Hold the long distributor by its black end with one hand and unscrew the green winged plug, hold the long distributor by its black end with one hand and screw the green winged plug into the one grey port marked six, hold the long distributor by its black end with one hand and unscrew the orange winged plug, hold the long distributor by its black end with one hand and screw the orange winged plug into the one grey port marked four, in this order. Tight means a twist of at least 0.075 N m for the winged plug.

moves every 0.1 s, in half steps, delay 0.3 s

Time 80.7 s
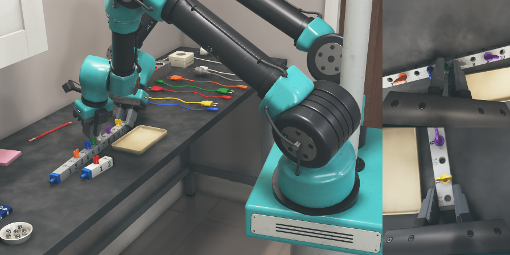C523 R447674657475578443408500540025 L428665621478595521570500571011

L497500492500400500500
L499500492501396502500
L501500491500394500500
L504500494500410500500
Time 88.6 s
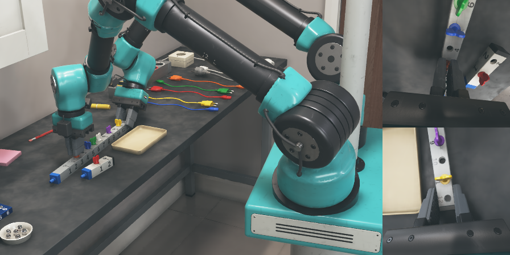C523 R447674657475578443408500540025 L421669600500600500592500460003

L500500500500404500500
L500500500500394500500
L500500500500394500500
L500500500500394500500
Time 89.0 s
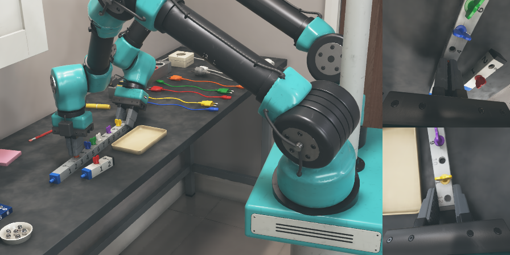C523 R447674657475578443409500540025 L421669600500600500598500482002

L500500500500394500500
L500500500500392500500
L500500500501396502500
L500500500501396502500
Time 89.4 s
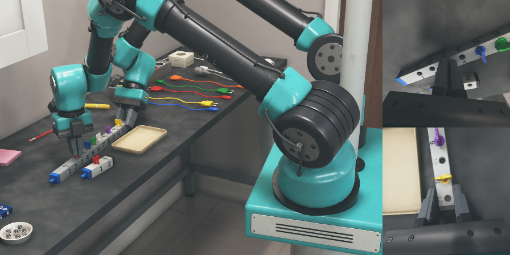C523 R447674657475578443409500540025 L421669600500600500582500557002

L500500500500394500500
L498500501500394500500
L498500501498392501500
L500500500498394501500
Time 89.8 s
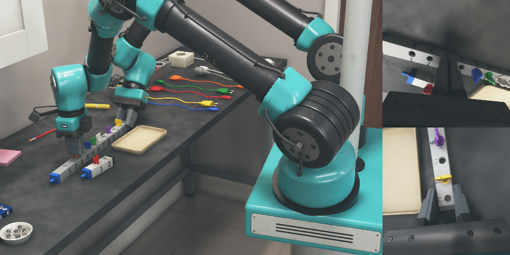C523 R447674657475578443408500540025 L421669600500600500517500599002

L500500500501394502500
L499500498501396502500
L499500498500394500500
L499500498498392501500
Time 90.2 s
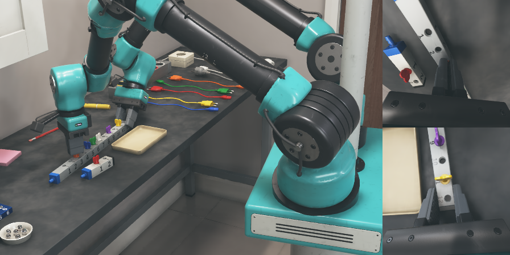C523 R447674657474578443409500540025 L421669600501600500441501581002

L500500500498396501500
L500500500498424501500
L500500500500464500525
L500500500500486500500
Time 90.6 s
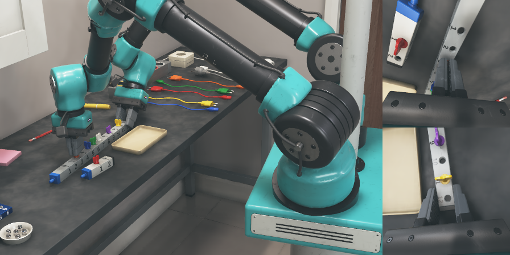C523 R447674657475578443408500540025 L421669600500600500401500515002

hold
hold
hold
hold
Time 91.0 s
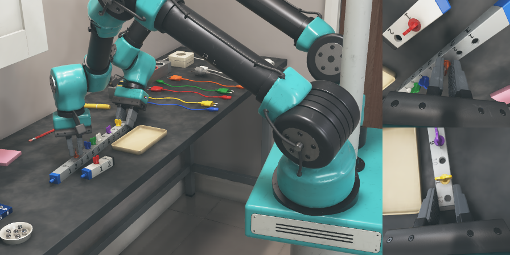C523 R447674657475578443408500540025 L421669600500600500403501478017

L500500500500504500500
L500500500500536500500
L500500500500578500500
L500500500500600500500
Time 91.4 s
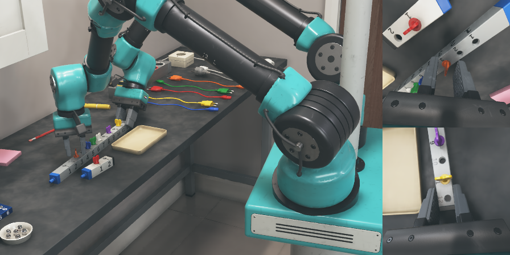C523 R447674657475578443408500540025 L421669600500600500402500478027

L500500500500604500500
L500500500500606500500
L500500500500606500500
L500500500499606498500
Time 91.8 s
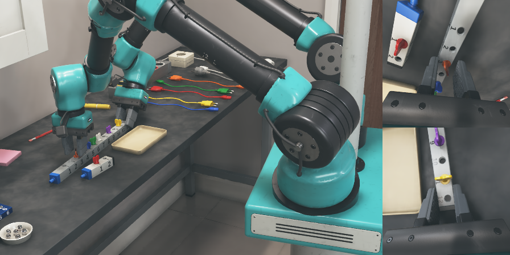C523 R447674657475578443408500540025 L421669600500600500406500534027

L500500500499608498500
L500500500500604500500
L500500500500604500500
L498500501500604500500
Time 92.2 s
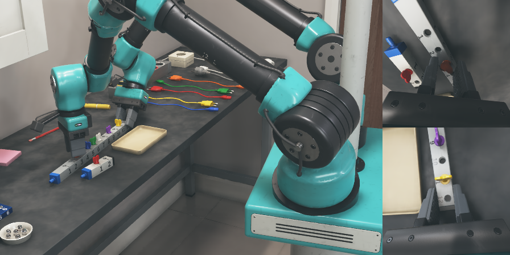C523 R447674657475578443408500540025 L421669600500600500460501592027

L500500500499606498500
L500500500499604498500
L500500500500606500500
L500500500500604500500
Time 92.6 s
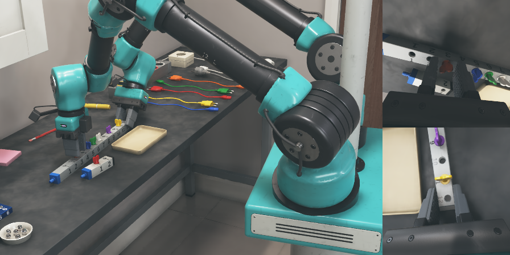C523 R447674657475578443408500540025 L421669600500600500537500593027

L500500500500606500500
L500500500500606500500
L500500500499604498500
L500500500499606498500
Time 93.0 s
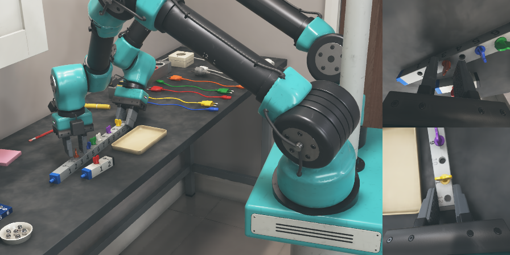C523 R447674657475578443408500540025 L421669600500600500592500538027

L500500500500606500500
L500500500500606500500
L500500500500606500500
L500500500500606500500
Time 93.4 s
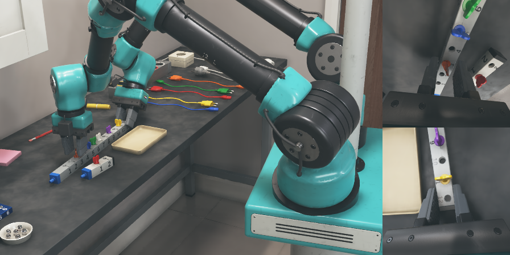C523 R447674657475578443408500540025 L421669600500600500592500461027

L500500500500606500500
L500500500499604498500
L500500500499606498500
L498500501502606499500
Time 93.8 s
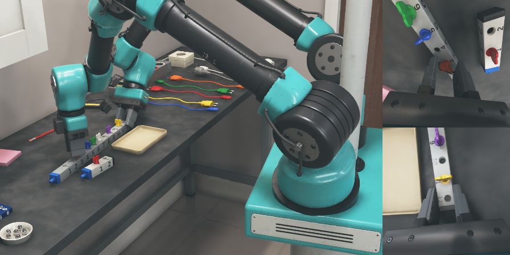C523 R447674657475578443408500540025 L421669600500600500537500407027

L498500501502606499500
L500500500500604500500
L500500500500586500500
L500500500500546500500
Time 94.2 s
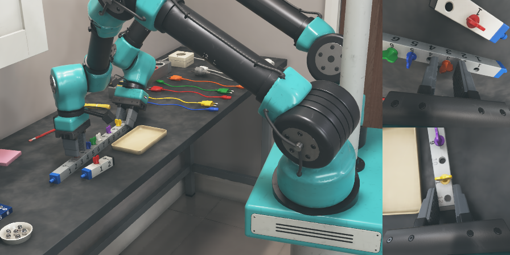C523 R447674657475578443408500540025 L421669600500600500459500409027

hold
hold
L500500500500498500480
L501500502500498500472
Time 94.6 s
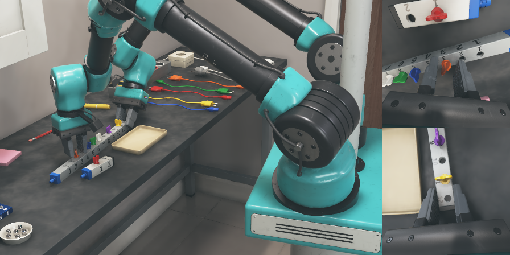C523 R447674657475578443408500540025 L421669600500600500420500439027

hold
hold
L500500500
L500500500500494500500
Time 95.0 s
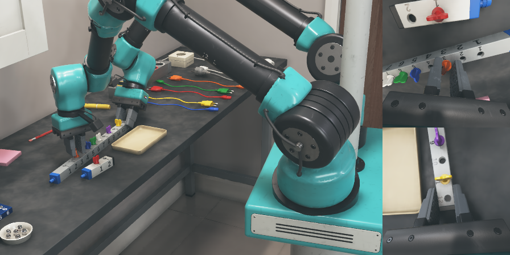C523 R447674657475578443408500540025 L421669600500600500421500439013

L500500500500458500500
L500500500500418500500
L500500500500398500500
L500500500500394500500
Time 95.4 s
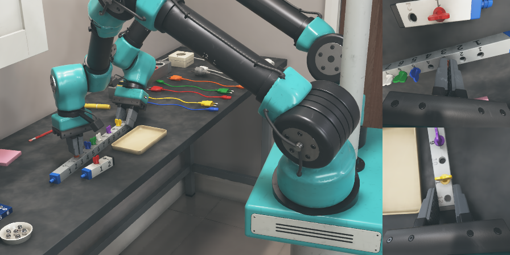C523 R447674657475578443408500540025 L421669600500600500425500434002

L500500500500394500500
L500500500500396500500
L500500500500396500500
L500498500498394501500
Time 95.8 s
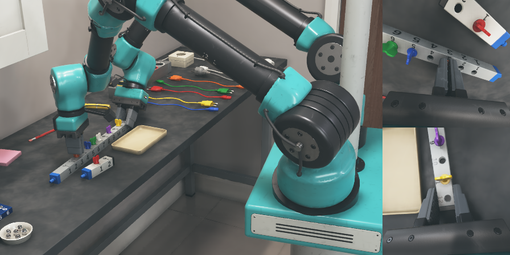C523 R447674657475578443408500540025 L421669600500600500490500400002

L500500500498394501500
L500500500500396500500
L500500500500394500500
L500500500500392500500
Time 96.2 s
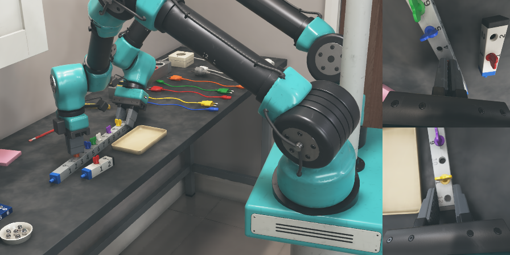C523 R447674657475578443408500540025 L421669600500600500564500424002

L500500500500396500500
L500500500500396500500
L500500500498394501500
L500500500500396500500
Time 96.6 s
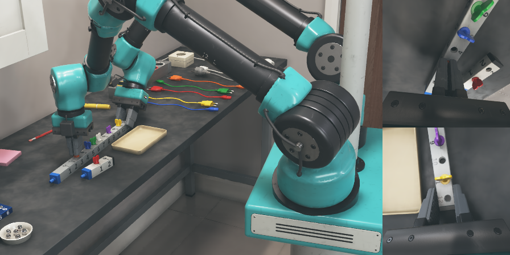C523 R447674657475578443408500540025 L421669600500600500600500492002

L500500500500396500500
L500500500500394500500
L500500500500396500500
L500500500500396500500
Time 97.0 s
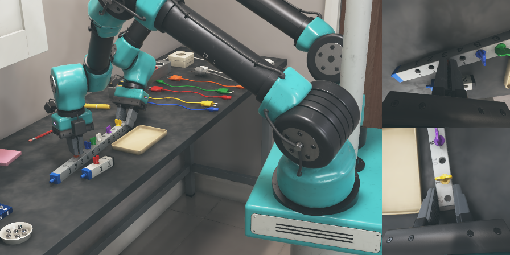C523 R447674657475578443408500540025 L421669600500600500575500566002

L500498500500394500500
L500500500500394500500
L500500500500394500500
L500500500500394500500
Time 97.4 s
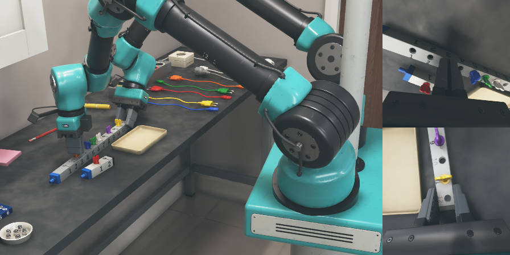C523 R447674657475578443408500540025 L421669600500600500506500600002

L500500500500396500500
L500500500500394500500
L500500500500394500500
L500500500500396500500
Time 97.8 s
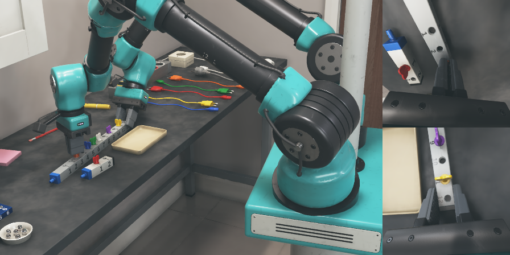C523 R447674657475578443408500540025 L421669600500600500433500574002

L500500500498398501500
L500500500498426501500
L500500500500462500525
L500500500500486500500
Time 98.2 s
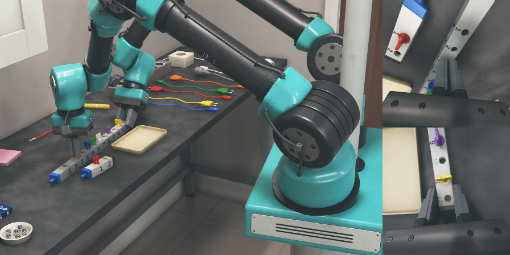C523 R447674657475578443408500540025 L421669600500600500400500505002

hold
hold
hold
hold
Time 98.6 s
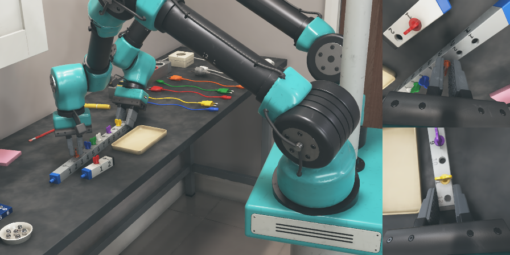C523 R447674657475578443408500540025 L421669600500600500403500477017

L500500500500504500500
L500500500500536500500
L500500500500576500500
L500500500500600500500
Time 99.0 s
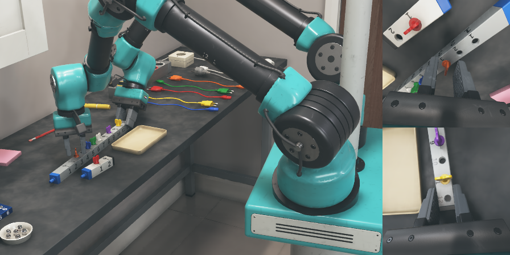C523 R447674657475578443408500540025 L421669600500600500402500478027

L500500500500604500500
L500500500500606500500
L500500500499606498500
L500500500499604498500
